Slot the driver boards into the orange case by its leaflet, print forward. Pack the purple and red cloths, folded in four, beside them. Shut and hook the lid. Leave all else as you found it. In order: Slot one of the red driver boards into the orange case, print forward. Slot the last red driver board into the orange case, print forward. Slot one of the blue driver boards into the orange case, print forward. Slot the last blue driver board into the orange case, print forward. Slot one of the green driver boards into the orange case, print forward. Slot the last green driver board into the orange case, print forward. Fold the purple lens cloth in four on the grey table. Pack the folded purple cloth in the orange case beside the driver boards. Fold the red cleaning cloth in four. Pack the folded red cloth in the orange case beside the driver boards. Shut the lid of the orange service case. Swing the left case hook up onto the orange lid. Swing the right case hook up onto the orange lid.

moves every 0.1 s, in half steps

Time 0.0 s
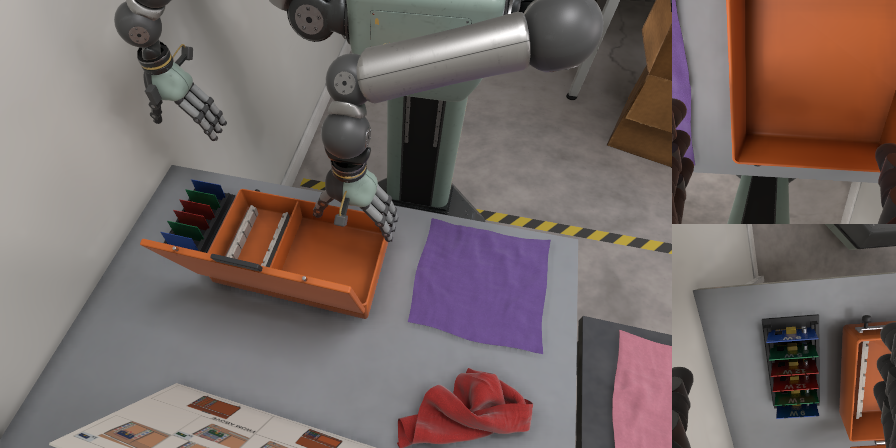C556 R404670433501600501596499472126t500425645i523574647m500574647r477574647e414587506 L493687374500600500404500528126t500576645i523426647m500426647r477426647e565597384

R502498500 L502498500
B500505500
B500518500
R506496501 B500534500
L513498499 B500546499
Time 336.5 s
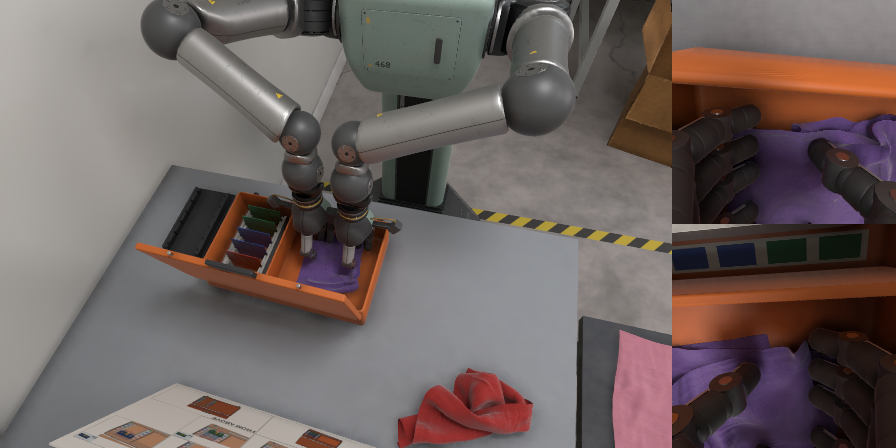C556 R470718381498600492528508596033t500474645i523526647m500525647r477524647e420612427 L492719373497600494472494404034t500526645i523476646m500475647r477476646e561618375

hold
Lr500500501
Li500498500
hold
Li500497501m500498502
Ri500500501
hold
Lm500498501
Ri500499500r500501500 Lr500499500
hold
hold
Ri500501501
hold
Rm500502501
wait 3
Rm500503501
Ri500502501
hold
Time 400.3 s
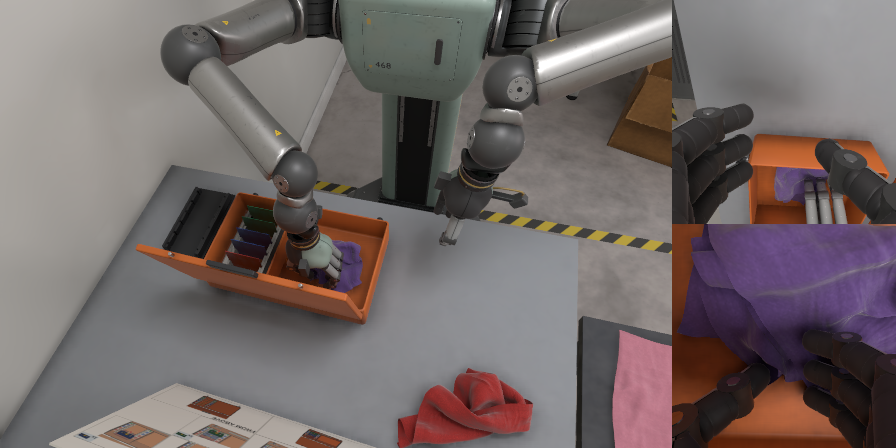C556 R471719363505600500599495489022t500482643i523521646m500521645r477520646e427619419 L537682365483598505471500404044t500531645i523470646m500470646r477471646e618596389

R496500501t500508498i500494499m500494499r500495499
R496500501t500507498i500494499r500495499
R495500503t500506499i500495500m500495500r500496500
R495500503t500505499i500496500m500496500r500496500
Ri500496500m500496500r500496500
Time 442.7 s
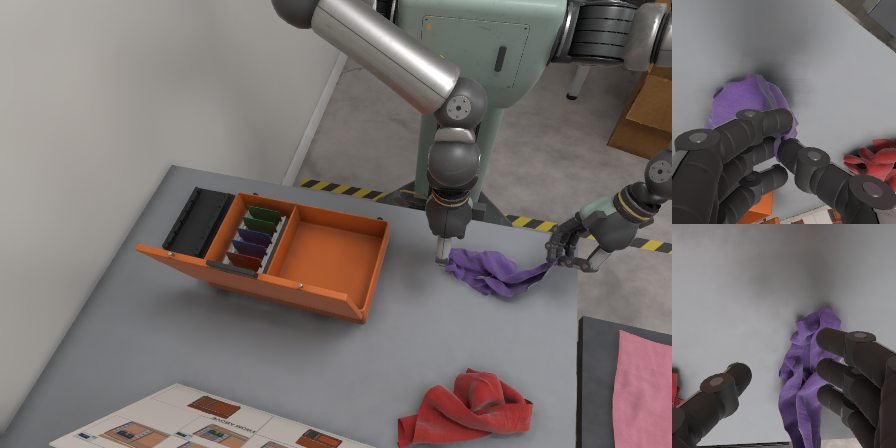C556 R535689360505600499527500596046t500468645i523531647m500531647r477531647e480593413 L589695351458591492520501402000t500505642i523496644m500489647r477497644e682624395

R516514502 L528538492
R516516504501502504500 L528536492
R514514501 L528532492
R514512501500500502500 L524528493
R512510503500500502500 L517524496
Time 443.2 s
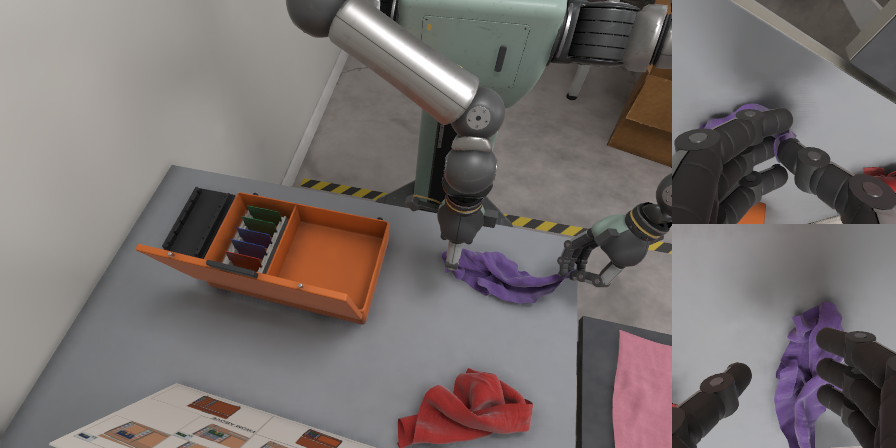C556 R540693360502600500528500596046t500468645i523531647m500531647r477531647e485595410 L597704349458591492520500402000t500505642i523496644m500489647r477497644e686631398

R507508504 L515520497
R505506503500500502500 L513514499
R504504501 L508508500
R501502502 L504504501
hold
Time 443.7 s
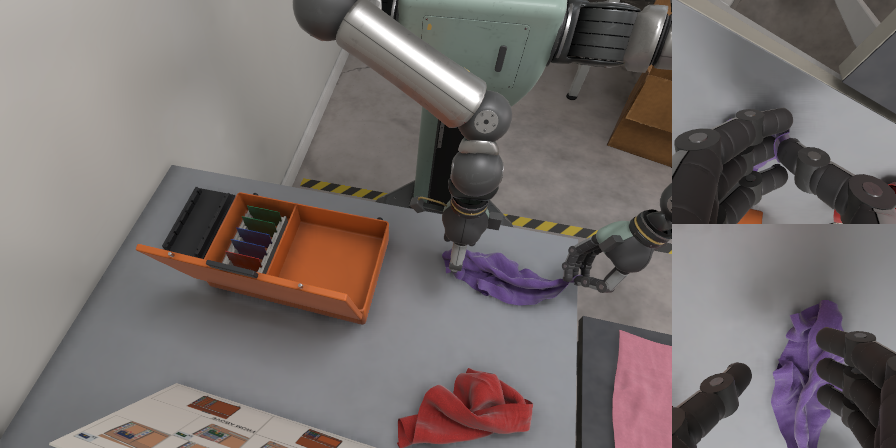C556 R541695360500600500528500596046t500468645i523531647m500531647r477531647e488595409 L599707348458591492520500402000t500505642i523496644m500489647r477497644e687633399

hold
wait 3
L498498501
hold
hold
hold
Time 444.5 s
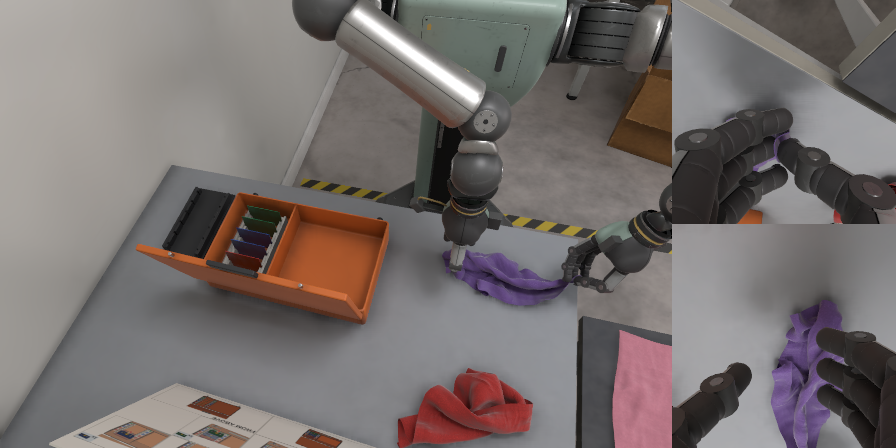C556 R541695360500600500528500596046t500468645i523531647m500531647r477531647e488595409 L599707348458591492520500402000t500505642i523496644m500489647r477497644e687633399

R504502507t500498500i500502500m500502500r500502500
R511504515
R517506524
R520508529
R521510532m500501500
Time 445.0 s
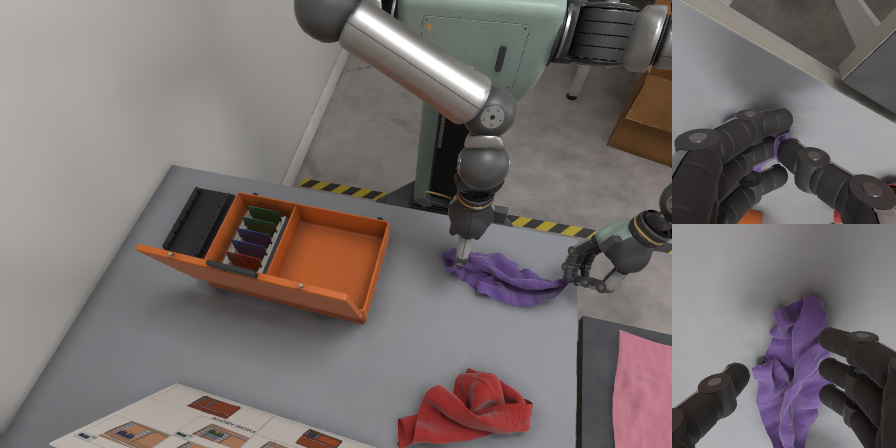C556 R545697365500600499528501596049t500466645i523532647m500532647r477533647e488596409 L599707348458591492520500402000t500505642i523496644m500489647r477497644e687633399

R523510532502500500500
R524510530
R524510530
R519506525
R512504519
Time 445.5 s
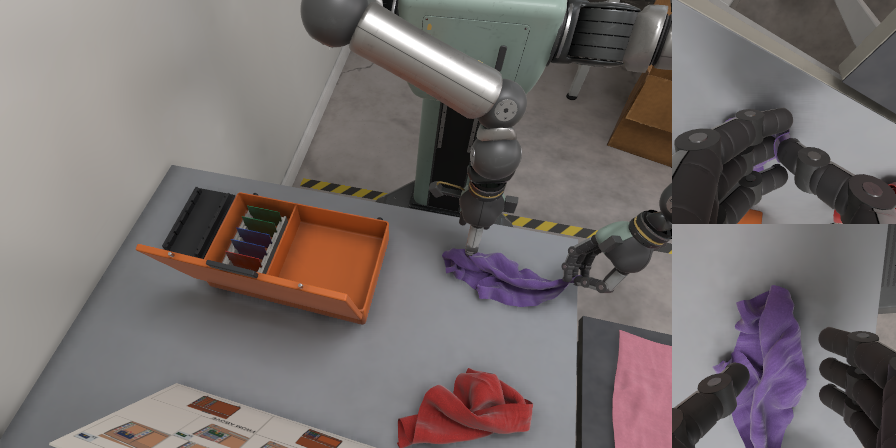C556 R551699372500600500528500596049t500466645i523533647m500533647r477533647e491597407 L599707348458591492520500402000t500505642i523496644m500489647r477497644e687633399

R506502512
hold
hold
hold
R499500498t500504500i500496500m500496500r500496500
R500502490t500505500i500495500m500495500r500495500e511500498
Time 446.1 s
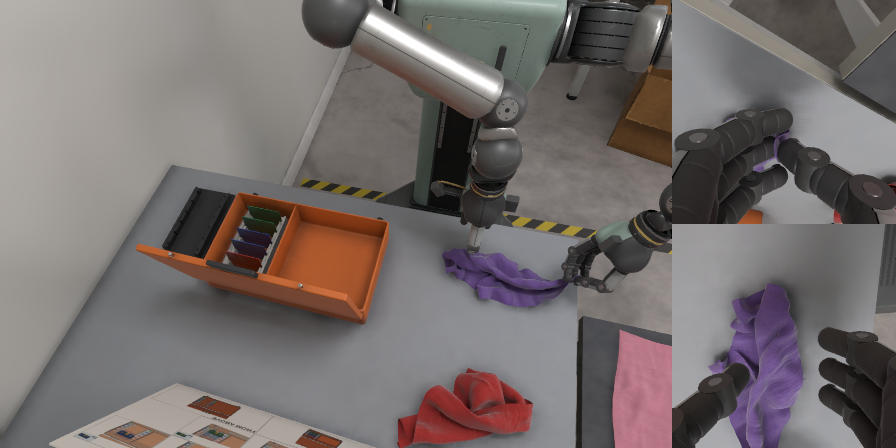C556 R551700372500600500528500596047t500467645i523531647m500531647r477531647e491598407 L599707348458591492520500402000t500505642i523496644m500489647r477497644e687633399

R503506480i500495500m500495500r500495500
R504508472t500504499m500498500r500498500
R505512468t500502500m500499500r500499500
R504516466m500499500r500499500
R503518468498500500500
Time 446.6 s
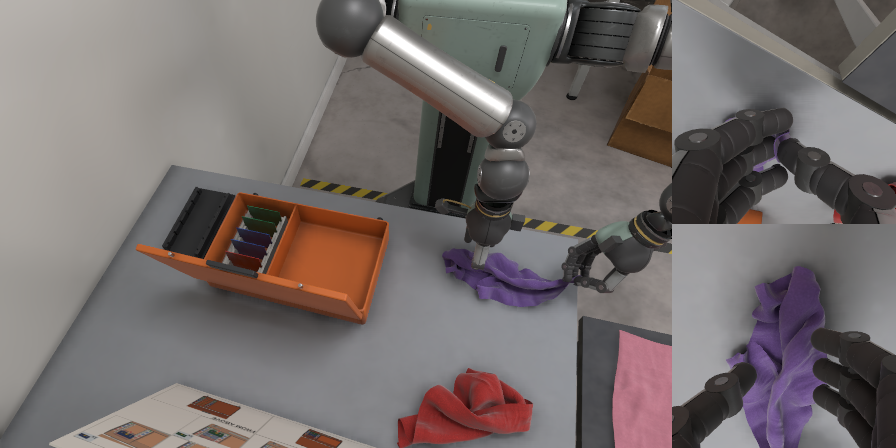C556 R553704363500600501528500596039t500471645i523527647m500528647r477528647e496600405 L599707348458591492520500402000t500505642i523496644m500489647r477497644e687633399

R505520470
R504522474
R505522479
R504524484
R503526486
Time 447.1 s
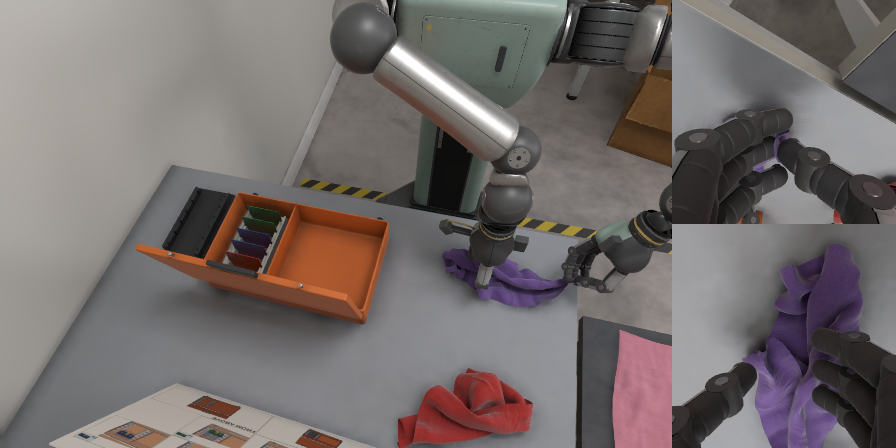C556 R555710357500600500528500596039t500471645i523527647m500528647r477527647e501606402 L599707348458591492520500402000t500505642i523496644m500489647r477497644e687633399

R503526488
R502530492
R501530494
R502530499
R500522500
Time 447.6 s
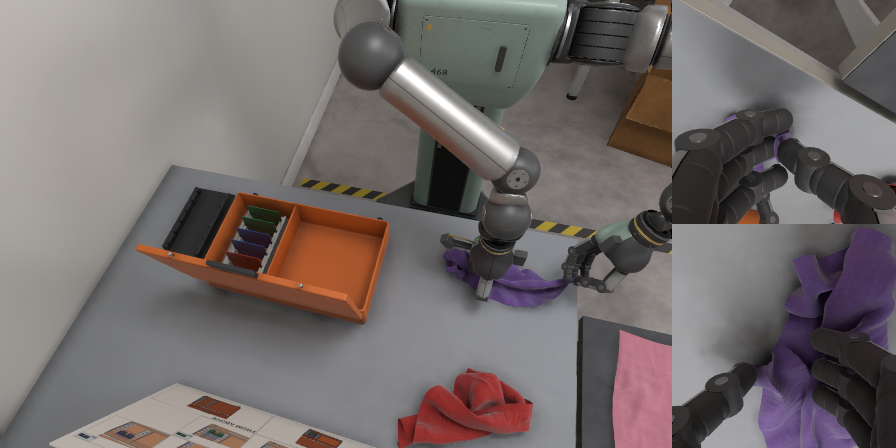C556 R556718355500600500528500596038t500471645i523527647m500527647r477527647e503612399 L599707348458591492520500402000t500505642i523496644m500489647r477497644e687633399

R500512502
R498504501
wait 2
R500498502
Rt500502500i500498500m500498500r500498500
Rt500504499
Rt500508498i500496499m500496499r500496499
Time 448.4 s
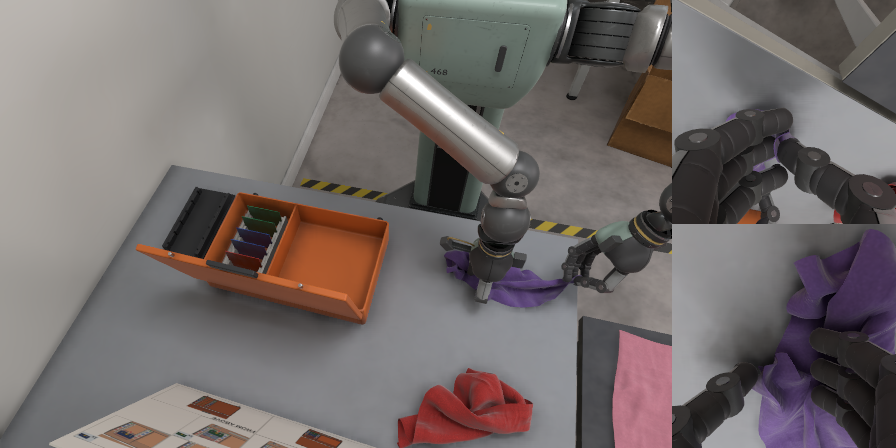C556 R556719354500600500528500596036t500473645i523526647m500526647r477526647e503613399 L599707348458591492520500402000t500505642i523496644m500489647r477497644e687633399

Rt500511497i500494499m500495499r500495499
Rm500495499r500495499
R498496501t500509498i500494499m500495499r500495499
Rt500507498i500495499m500495499r500495499
Ri500496499m500495499r500496499
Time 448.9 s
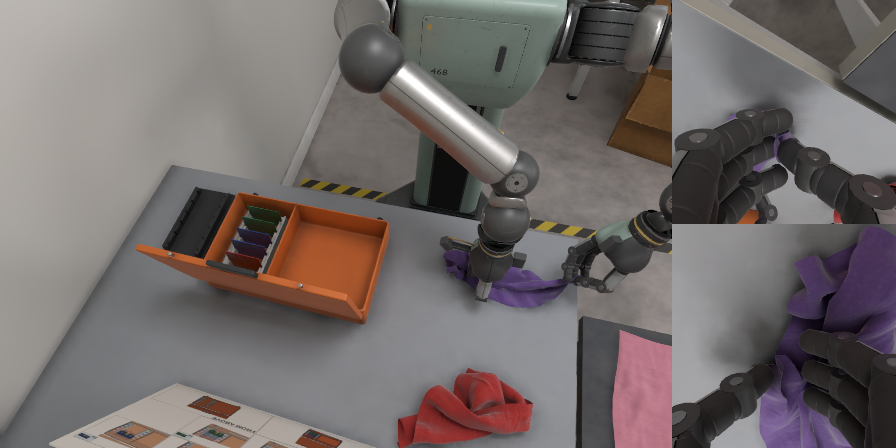C556 R556719354500600500528500596017t500485642i523519646m500520645r477520645e503613399 L599707348458591492520500402000t500505642i523496644m500489647r477497644e687633399

Rt500505499i500496499m500496499r500496499
Rm500497500r500497500
R500498502t500503500i500497500m500497500r500497500
Rt500504499i500497500m500497500r500497500
Ri500497500m500496500r500496500
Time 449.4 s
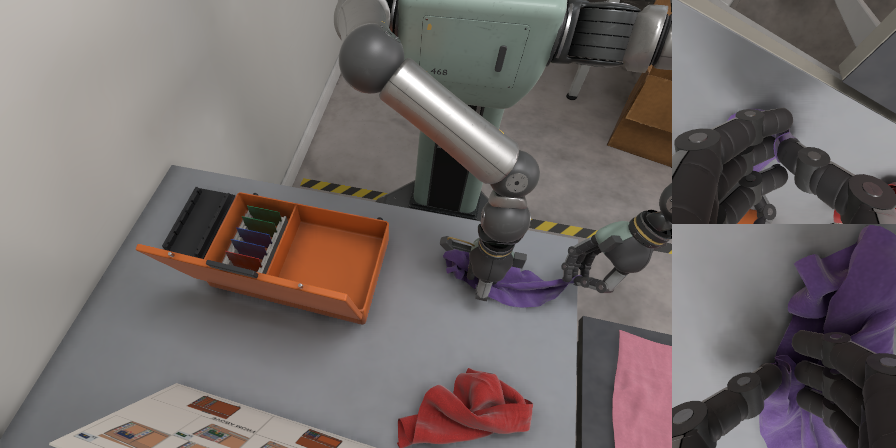C556 R556719354500600500528500596007t500490641i523514645m500515645r477515645e503613399 L599707348458591492520500402000t500505642i523496644m500489647r477497644e687633399

Rt500504500i500496500r500496500
Rt500503500m500497500
Rt500503500i500497500m500497500r500497500
Rt500503499i500497499m500497499r500497499
Rt500504499i500497499m500496499
Rr500497499
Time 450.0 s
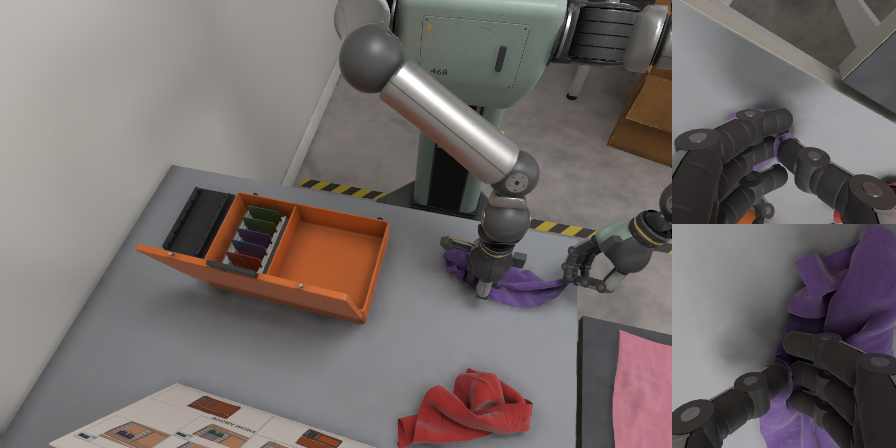C556 R556719354500600500528500596000t500494641i523508644m500511645r477508644e503613399 L599707348458591492520500402000t500505642i523496644m500489647r477497644e687633399

Ri500498500r500498500
Rt500504499
Rm500495499
Ri500498500r500499500
Rt500504498m500494499r500498500
Rt500505498
Ri500499500m500494498
Ri500499500r500499500
Rm500493498r500499500
Rt500506498i500499500
Rr500499500
Ri500499500
Ri500499500m500492497r500499500
R497492503t500506497r500498500
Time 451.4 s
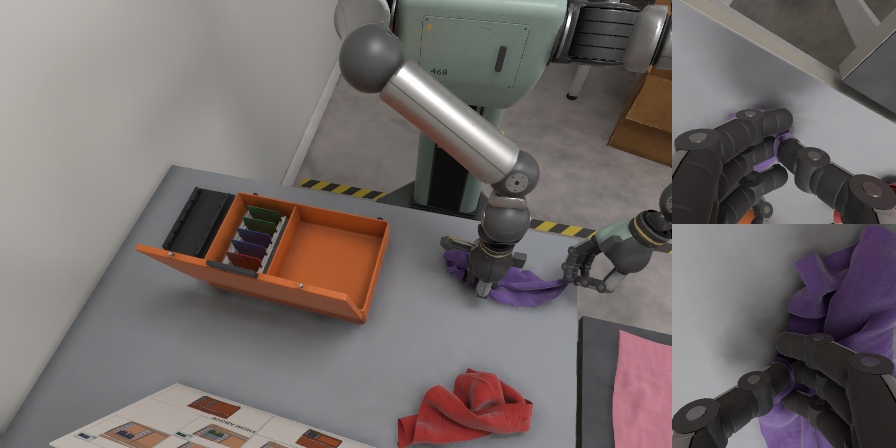C556 R556719354500600500528500596000t500495642i523504644m500512647r477505644e503613399 L599707348458591492520500402000t500505642i523496644m500489647r477497644e687633399

R497486503i500499500m500491497
R497478503
R497474505t500507497i500499500
R495472505
R495470505e502480509
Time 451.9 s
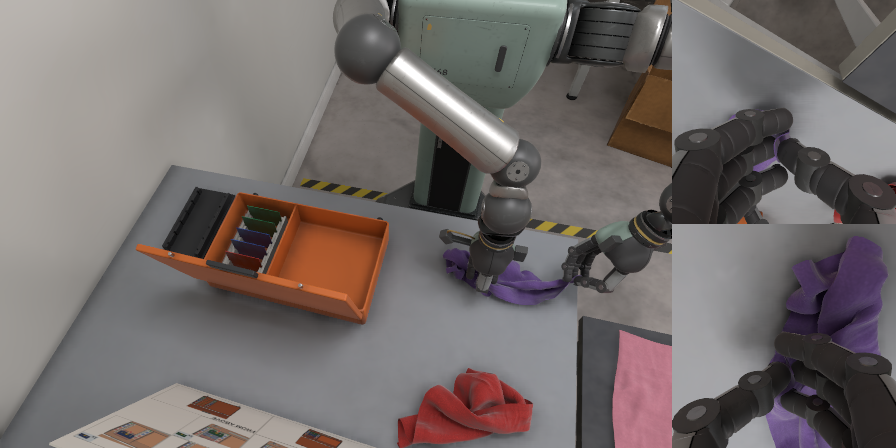C556 R555713355500600500528500596000t500495642i523503644m500512647r477503644e502609400 L599707348458591492520500402000t500505642i523496644m500489647r477497644e687633399

R497470505i500499500
R497472505m500490497r500499500
R497478505
R495484503
R497490503
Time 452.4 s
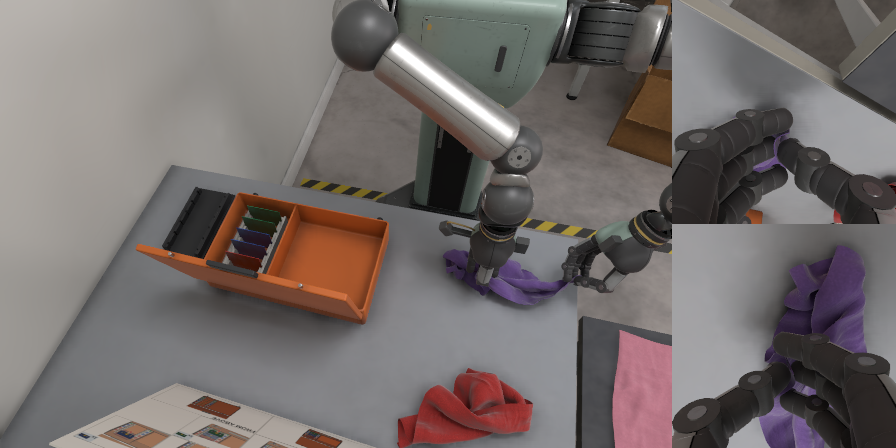C556 R554708355500600500528500596000t500495643i523502644m500512647r477503644e501605402 L599707348458591492520500402000t500505642i523496644m500489647r477497644e687633399

Rt500508497i500499500
R498498501
R498498501
Rt500508496m500489496r500499499
Ri500499500
R499496504r500499500 L497496503
R497494503 L495492503
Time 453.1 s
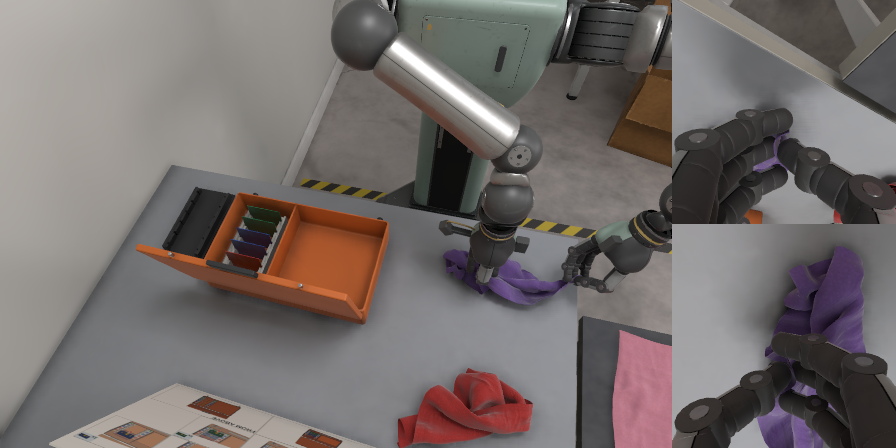C556 R554707356500600500528500596000t500496643i523501644m500512647r477502644e501605402 L599707348458591492520500402000t500505642i523496644m500489647r477497644e687633399

R495488505 L494488501499504498500
R492482508499500498500t500508496m500488496r500499500 L492482500499506496500
R489476512 L490474500501508496500
R486470515499500498500 L485468501501510494500
R484464515499500496500 L484462498499512494500
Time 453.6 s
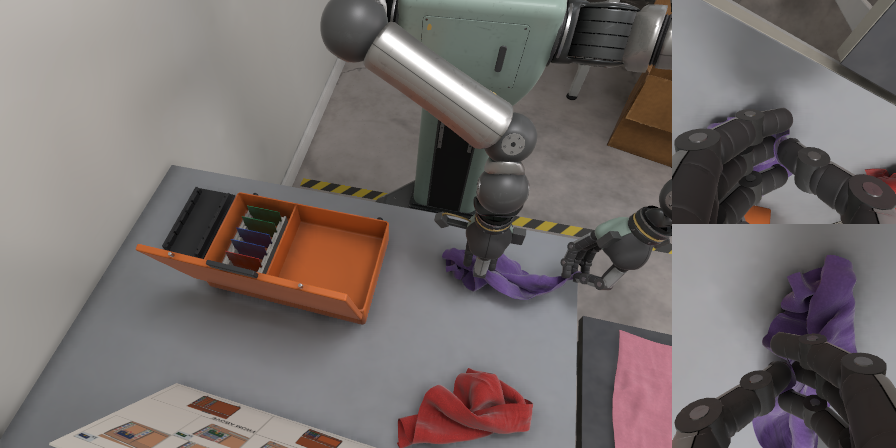C556 R552702357501600499528501596000t500496643i523501644m500512648r477501644e497601404 L597702348461592495514500401000t500505642i523496644m500489647r477497644e684629395

R484462515 L484460500499512494500
R484460517501500496500 L483460502502512492500
R484458517499500496500 L483460502502512492500
R484460517499500496500 L485460503499514494500
R484458517499500496500 L487458503499514494500
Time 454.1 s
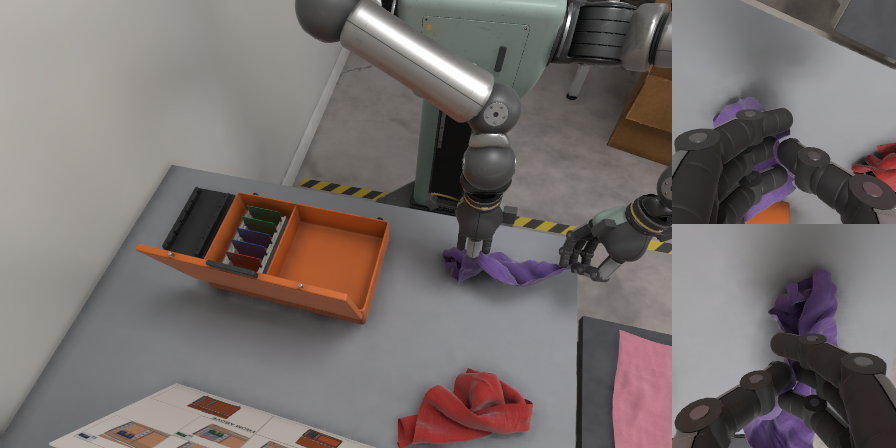C556 R548692361505600498528500596000t500496643i523501644m500512648r477501644e488595409 L593692347467594499502500400000t500505642i523496644m500489647r477497644e677621390

R484458515 L486458505500512492500
R484458515499500498500e482476523 L486458505500512492500
R484460515e482476523 L486458507499512494500
R484458515500500498500e480480522 L488458509499510494500e474462496
R486458515501500496500e481484520 L489458510497510493500e473452502
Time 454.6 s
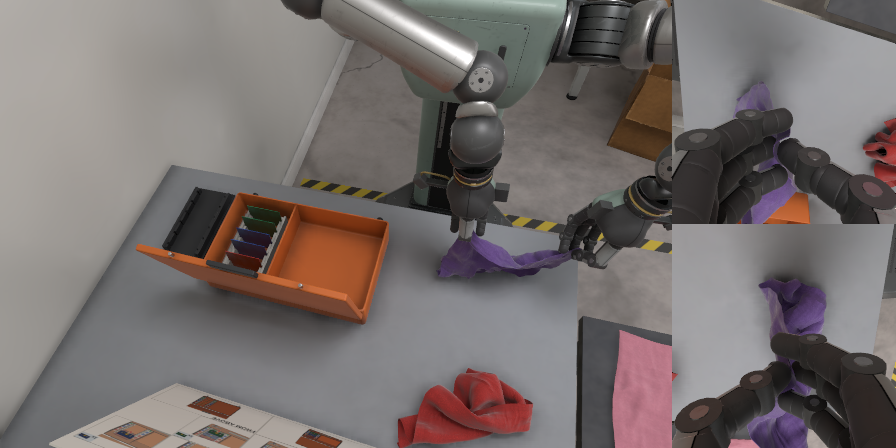C556 R544681364508600498528500596000t500496643i523501644m500512648r477501644e482589415 L590681348473596502491500400000t500505642i523496644m500489647r477497644e671612388

R484458515 L489458510497510493500e472450506
R484458515499500498500 L489458510500510492500e470448507
R487458513499500498500 L491460512500510492500e470452507
R487458513499500496500 L491458512497510493500e472460506
R487458513 L491460512497510493500e474464506
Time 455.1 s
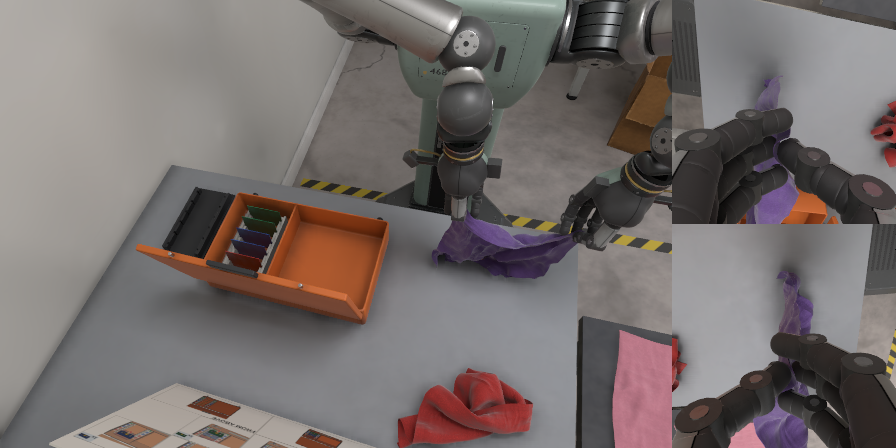C556 R540670368511599497528500596000t500496643i523501644m500512648r477501644e476584422 L587670351480598503481499402000t500505642i523496644m500489647r477497644e664599390

R485458513 L491460514499510494500e471456512
R487462513499500498500 L492462515499510494500e472458516
R489464512 L494464515499510494500e474466513
R489472510500500498500 L495472513499506496500
R493478504 L496478509499504496500
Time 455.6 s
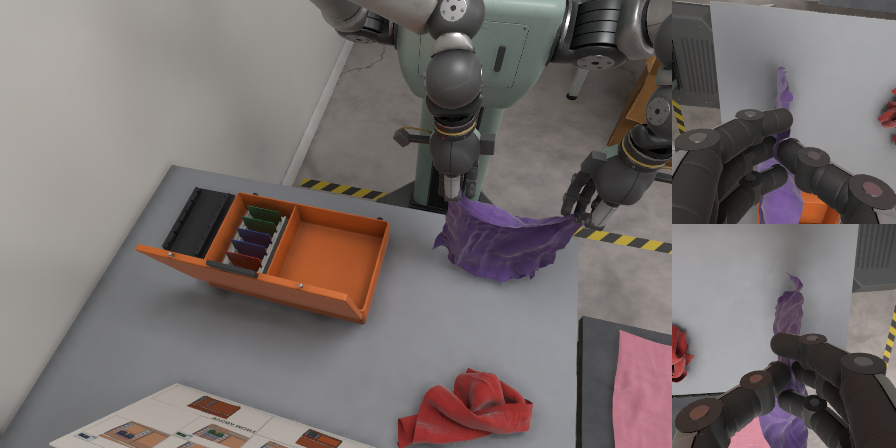C556 R537660370513599496528500596000t500496643i523501644m500512648r477501644e473581427 L586661354485599504473500404000t500505642i523496644m500489647r477497644e658590394

R495486503 L499486506500504498500
R497492503 L499492504
hold
hold
R499498504498500500500
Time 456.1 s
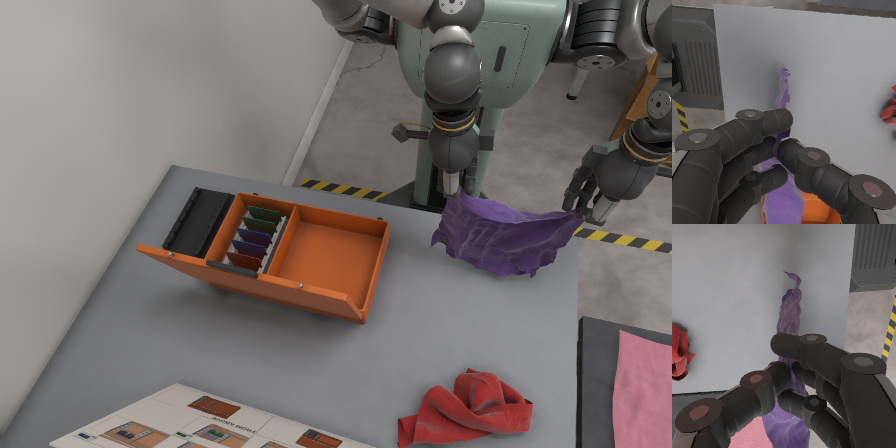C556 R537659370513599497528500596000t500496643i523501644m500512648r477501644e473580428 L586659354486599504471500404000t500504642i523496644m500489647r477497644e658589394

hold
hold
hold
hold
hold
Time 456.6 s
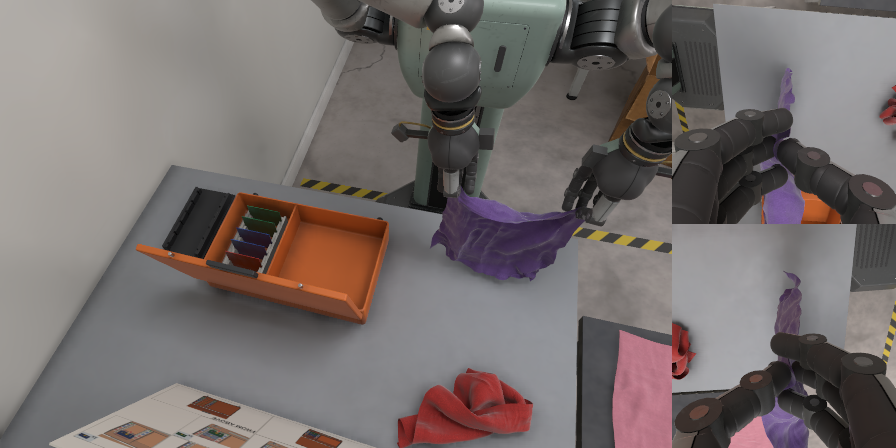C556 R537659370513599496528500596000t500496643i523501644m500512648r477501644e473580428 L586659354486599504471500404000t500504642i523496644m500489647r477497644e658589394

hold
hold
hold
hold
hold
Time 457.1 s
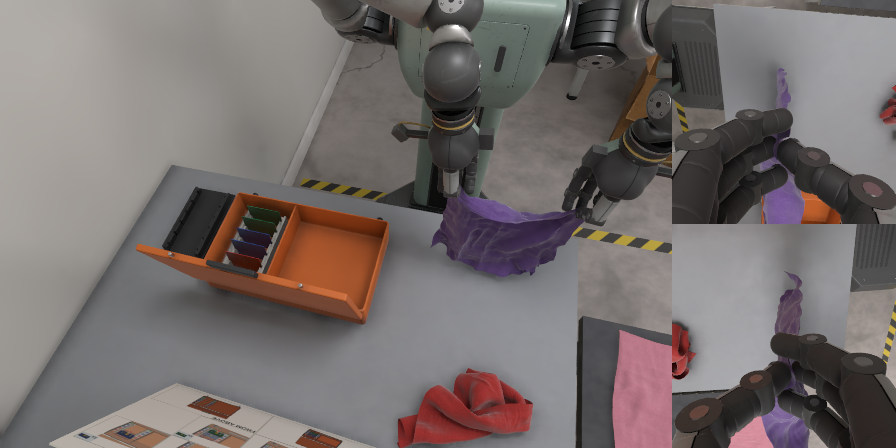C556 R537659370513599496528500596000t500496643i523501644m500512648r477501644e473580428 L586659354486599504471500404000t500504642i523496644m500489647r477497644e658589394

hold
hold
hold
hold
hold
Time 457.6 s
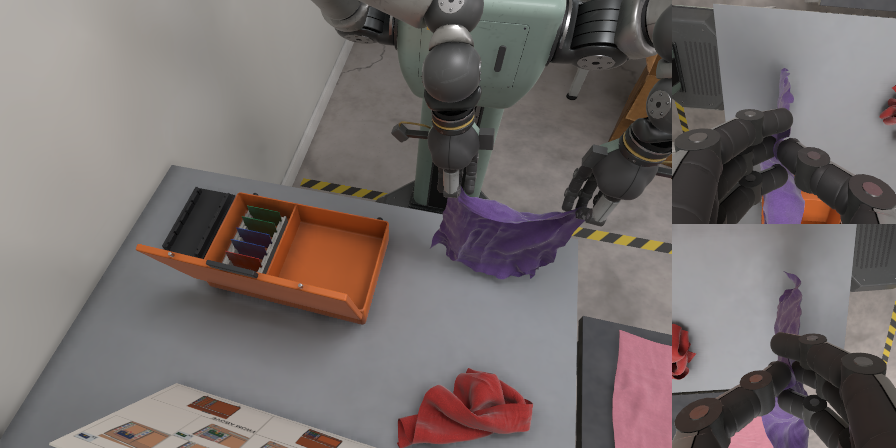C556 R537659370513599496528500596000t500496643i523501644m500512648r477501644e473580428 L586659354486599504471500404000t500504642i523496644m500489647r477497644e658589394

hold
hold
hold
B494500500
B480500500
B465500500
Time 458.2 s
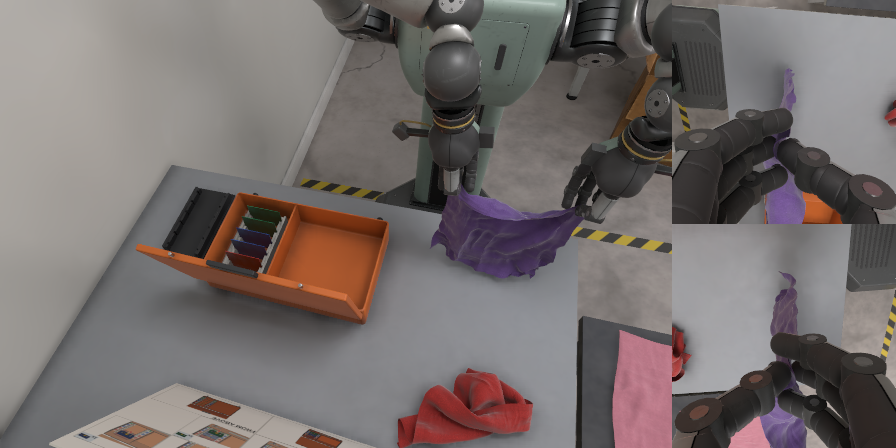C556 R538659374513599497529499596000t500496643i523501644m500512648r477501644e474580432 L587660358486599505471501404000t500504642i523496644m500489647r477497644e659589397

L503492515498500500500 B457500500
B458500500
B471500500
B488500500
L491508484
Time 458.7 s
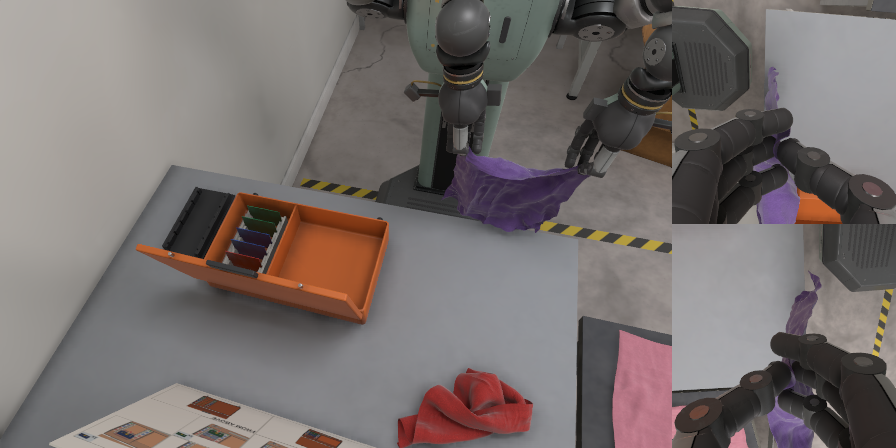C556 R543658392513599495528501596000t500496643i523501644m500512648r477501644e479580448 L592658375486599504472500404000t500504642i523496644m500489647r477497644e663588414

R494506488502500499500
hold
hold
hold
hold
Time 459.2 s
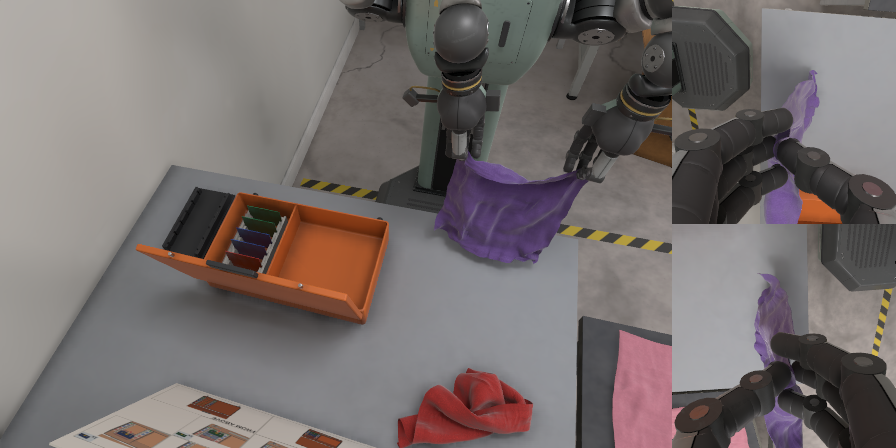C556 R543658390513599496528500596000t500496643i523501644m500512648r477501644e478580448 L592659374486599504471500404000t500504642i523496644m500489647r477497644e663588413

hold
hold
hold
hold
hold
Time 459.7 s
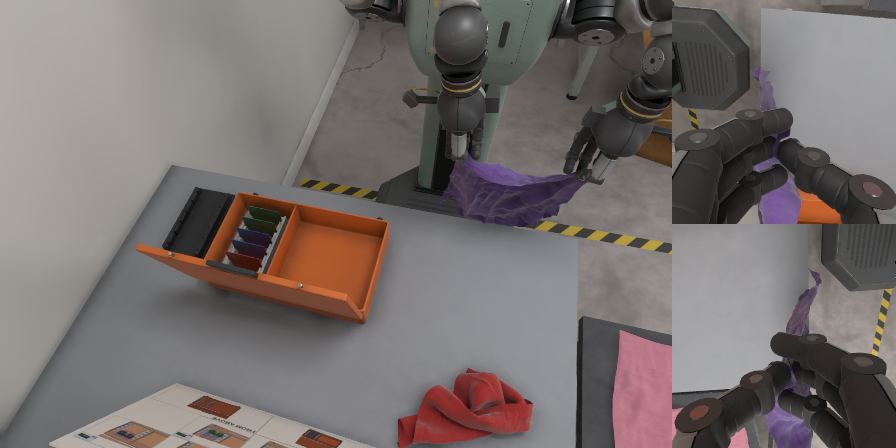C556 R543659390513599496528500596000t500496643i523501644m500512648r477501644e479580448 L592659374486599504471500404000t500504642i523496644m500489647r477497644e663588413

R499498506 L501498506
R500498508 L500498508
R501498513 L501498513
R500498518502500500500 L502498519500500498500
R502498525 L505498524
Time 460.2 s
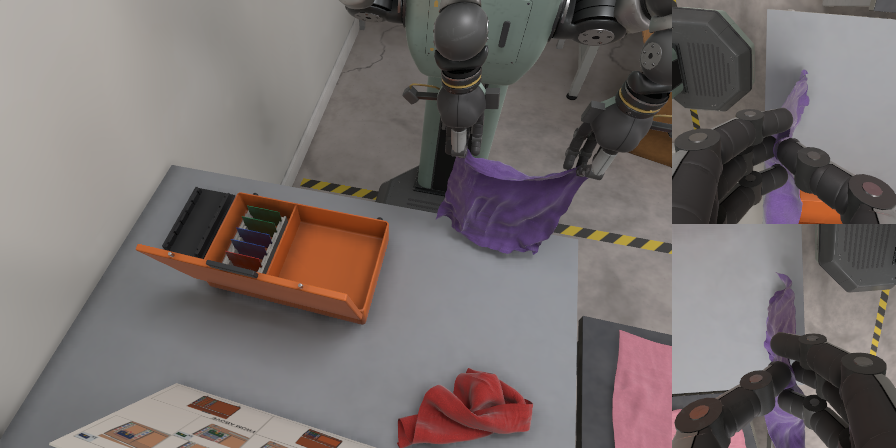C556 R543659393513599497528499596000t500496643i523501644m500512648r477501644e478580448 L592659377487599505471501404000t500504642i523496644m500489647r477497644e664589414

R503500530502500500500 L506498528502500499500
R504500534504500501500 L507498532503500497500
R504500538504500499500 L508500537503500497500
R504500538504500499500 L508502537503500497500
R504502536506500501500 L508502535503500497500
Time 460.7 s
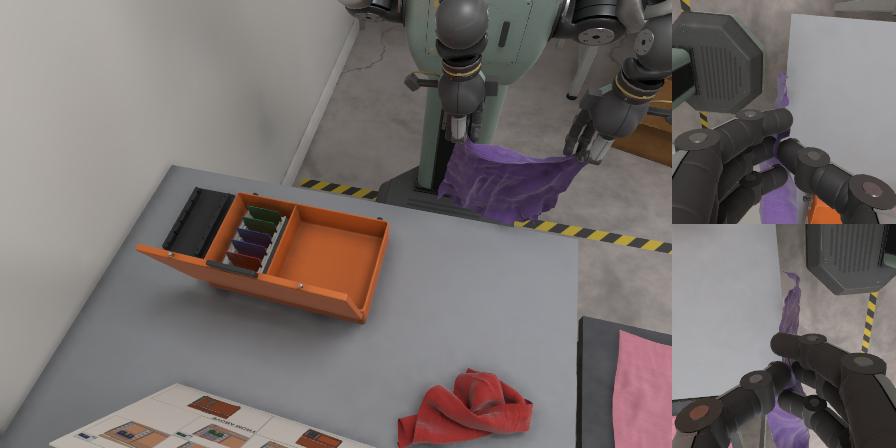C556 R544659402513599500529496596000t500496643i523501644m500512648r477501644e475580450 L595660385490599507472504404000t500504642i523496644m500489647r477497644e667590416

R504502534506500501500 L507502532503500497500
R505502530 L508502528503500497500
R504506528504500499500 L506504526505500497500
R503510523506498499500 L505510524505500497500e500498502
R503518521506498499500 L504520519505500497500
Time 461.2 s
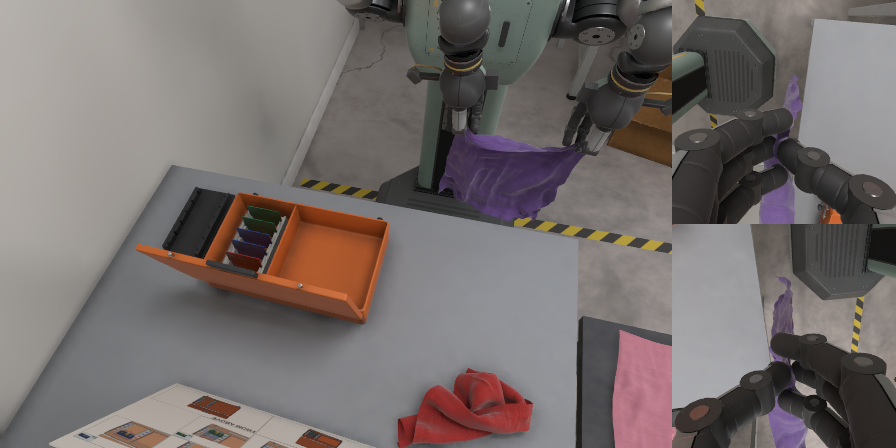C556 R545661408512599505528492596000t500496643i523501644m500512648r477501644e474581450 L596662392492599510472508404000t500504642i523496644m500489647r477497644e669590417

R504528519506500501500 L504528517503500497500
R502536517506500501500 L505536515505500497500
R501540513504500499500e497516485 L503538513505500497500
R500538508504500499500 L501536506503500497500
R499534506 L499534504
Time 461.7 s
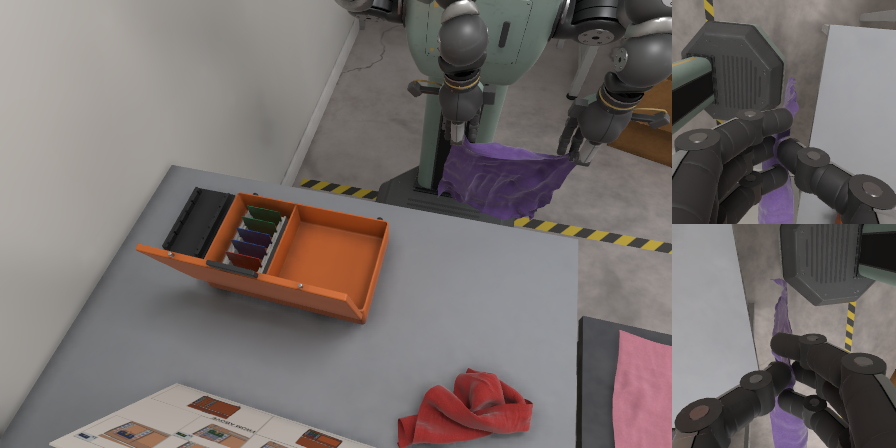C556 R546671411512599510528487595000t500496643i523501644m500512648r477501644e473585446 L597672394495599514472512405000t500504642i523496644m500489647r477497644e670593414

R499534504 L499532504502500499500
R500536502 L499534504
R500534502502500500500 L500534502
R499534504 L500534502e494508488
R499534504502500499500 L500534502500500498500
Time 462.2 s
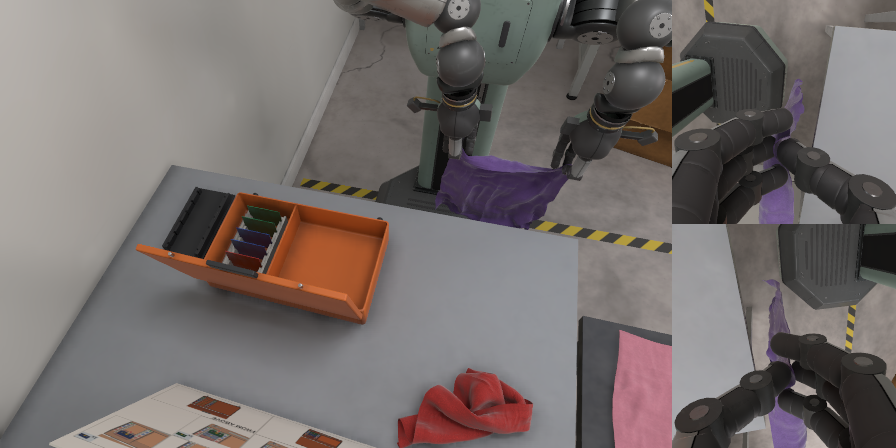C556 R546681411512599511528486595000t500496643i523501644m500512648r477501644e473589441 L598681394496599515472514405000t500504642i523496644m500489647r477497644e669597411

R500534502 L500532502
R498534501 L498534501502500499500
R498534501 L500534502
R500534502502500500500 L499534504
R499536504 L499534504
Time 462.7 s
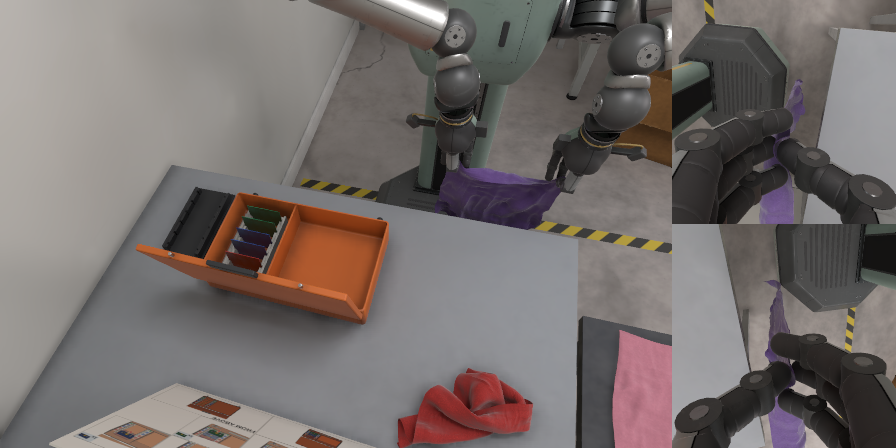C556 R546690411512598513528484595000t500496643i523501644m500512648r477501644e473595437 L598691395497599517472515405000t500504642i523496644m500489647r477497644e668600407

R500536502e506516485 L500534502
R500536502e505514487 L500534502502500499500
R500532502500500500500 L498532501
R497532503502500500500 L498530501
R500528502 L500526502
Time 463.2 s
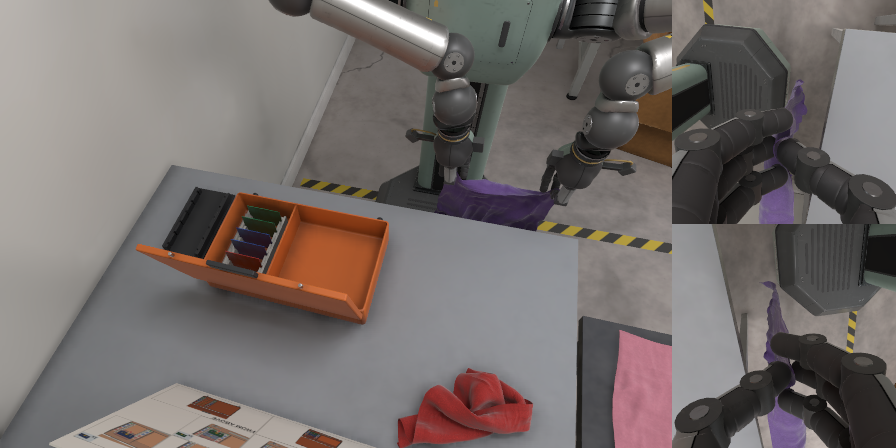C556 R546700411512598514528483595000t500496643i523501644m500512648r477501644e474599433 L598700394498598518472517405000t500504642i523496644m500489647r477497644e666604403

R500522502 L499524504
R499516504 L499518504500502500500
R499514504 L499514504e489500493
R498510501 L498506501500500498500
R498506501502500500500 L498502501
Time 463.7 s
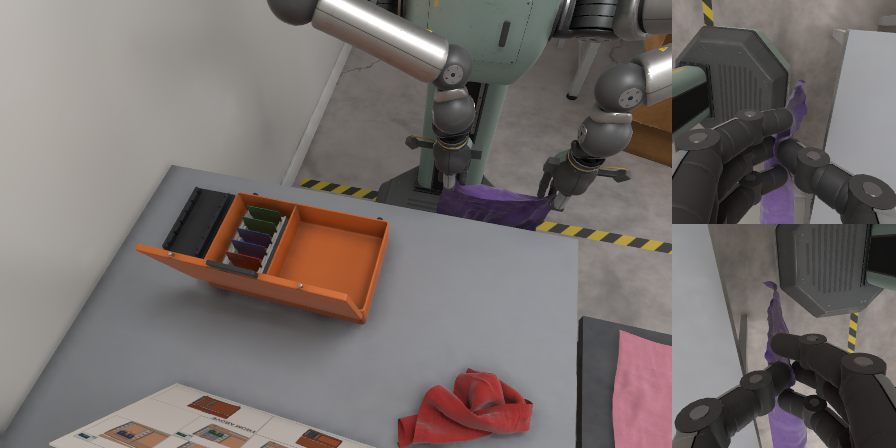C556 R546704411512598514528483595000t500496643i523501644m500512648r477501644e475602431 L597705394499598518472517406000t500504642i523496644m500489647r477497644e665605401

L500502502
hold
hold
hold
R500500502 L498498501
R498502500 L498500500
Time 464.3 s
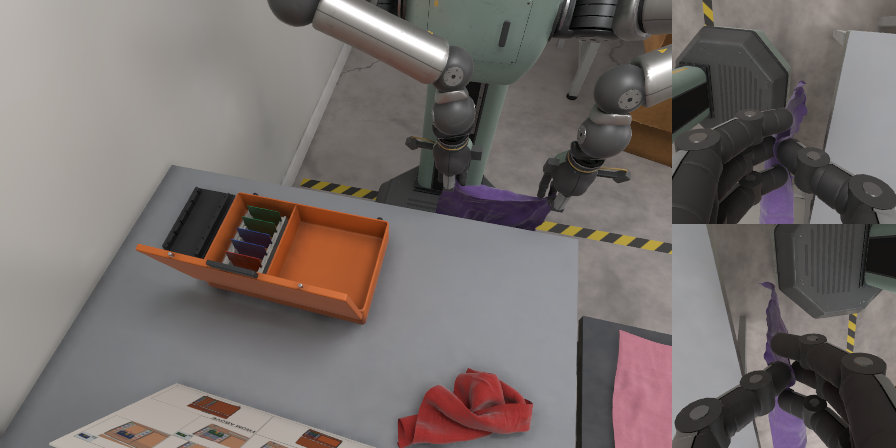C556 R546704411511598515528483594000t500496643i523501644m500512648r477501644e475602430 L598705394499598518472517406000t500504642i523496644m500489647r477497644e665606401

R497504495 L497504497
R496508493 L496508493e498516489
R494512490 L494512488e497524485
R494516488 L495514486e495522485
R494518482 L493518484e489514485
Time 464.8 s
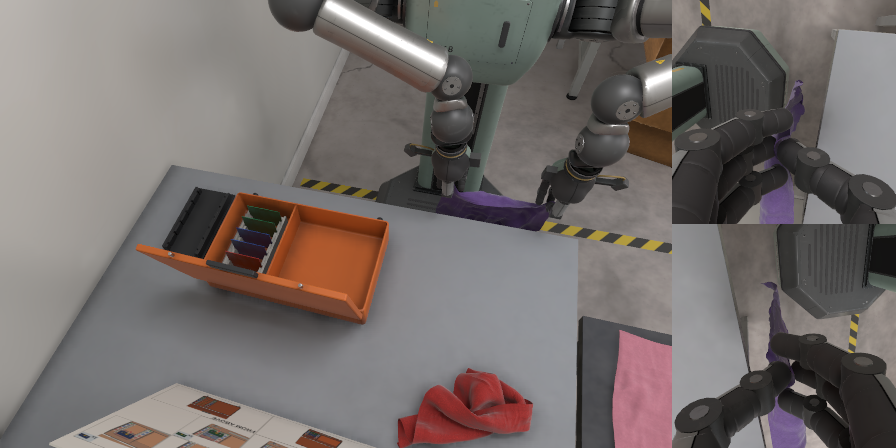C556 R545707409511598515528482594000t500496643i523501644m500512648r477501644e476604429 L597708391499598518472517406000t500504642i523496644m500489647r477497644e664610398

R492518480 L492518482
R489518477 L489518477
R488516473498500500500 L488516473
R488512471 L490512471498500501500
R488510471498500501500 L490508471
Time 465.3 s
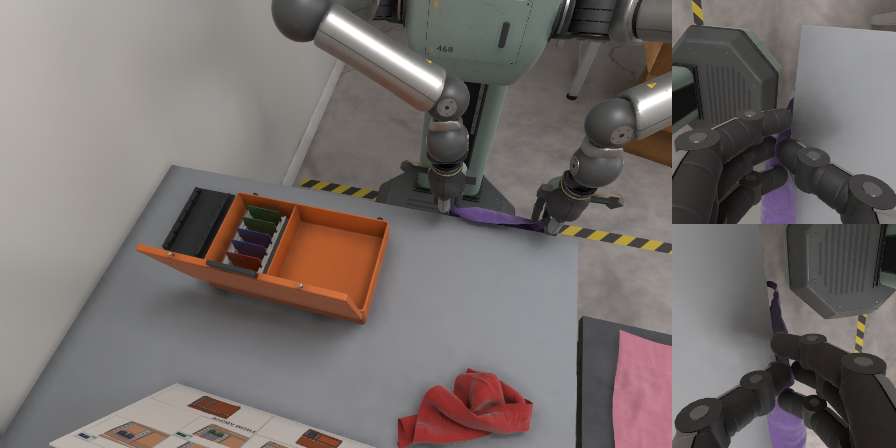C556 R543712401512598515528483594000t500496643i523501644m500512648r477501644e477608427 L594713384498598518472517405000t500504642i523496644m500489647r477497644e660612394

R488508471 L489506469
R489506469496500501500e514500493 L487506466496500499500
R487506466495500503500 L487506466
R488504464495500503500 L487504466496500501500
R488504464496500501500 L487502466496500501500
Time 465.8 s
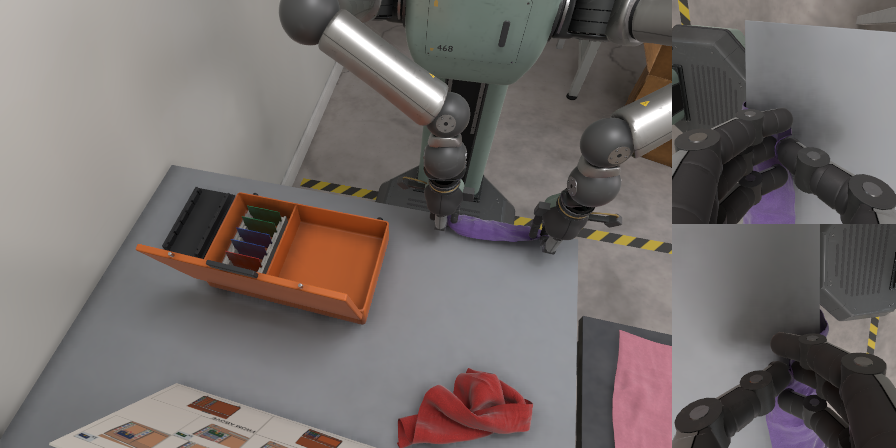C556 R540714392510599512528486595000t500496643i523501644m500512648r477501644e480608425 L592715375498599516472515405000t500504642i523496644m500489647r477497644e654613391

R486502464496500501500 L488502464496500501500
R488502464496500501500 L485502466496500501500
R488502464 L486502464496500501500e480516487
R488500464497500503500 L488500464496500499500e480516487
R486500464495500503500 L487500466496500499500
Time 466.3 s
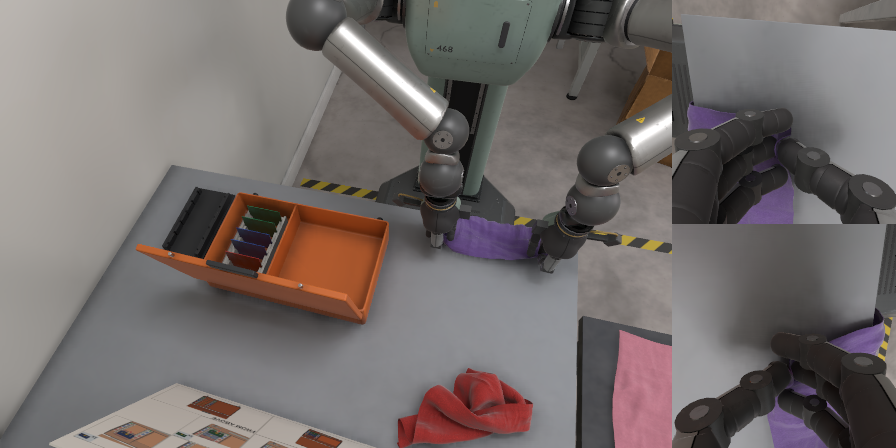C556 R537715381509599510528488595000t500496643i523501644m500512648r477501644e483610423 L589716364498599513472512405000t500504642i523496644m500489647r477497644e650615389

R488498464 L487496466496500501500
R487498466496500501500 L487496466496500501500
R487498468 L487498466496500501500
R487498466496500501500 L487500466496500501500
R487500466 L488498464496500501500
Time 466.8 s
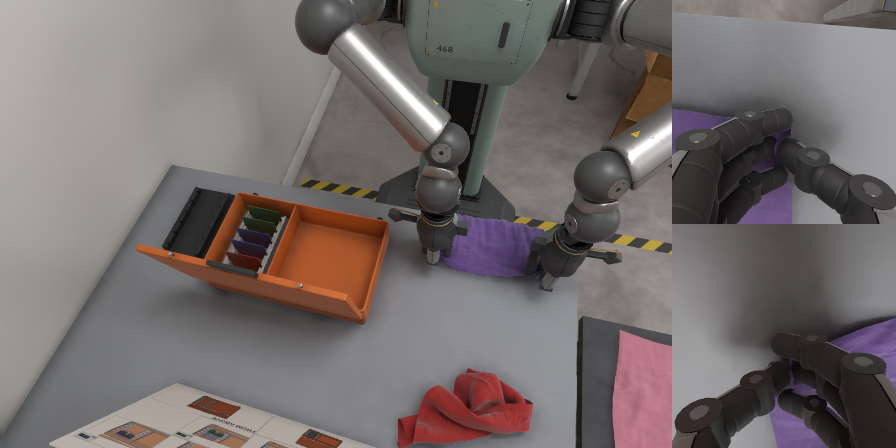C556 R534715371508600506528492596000t500496643i523501644m500512648r477501644e486611422 L585716354497600510472508404000t500504642i523496644m500489647r477497644e644616387

R487500466496500501500 L488498464
R485498466 L487498466496500501500
R487498466496500501500 L487498466
R488498464 L489498467496500501500
R488498464496500501500 L487498466496500501500
